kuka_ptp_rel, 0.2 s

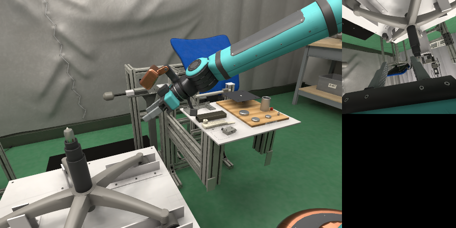R joints -42 -1 119 62 20 -75, 539 529 173, 34 73 -60, -91 41 -2, 54. Base. Camera -86 669 471, 85 -30 -43, -35 -94 -3

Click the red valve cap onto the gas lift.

PTP_REL {A1 4.68, A2 -2.47, A3 2.30, A4 1.73, A5 4.36, A6 -4.92}
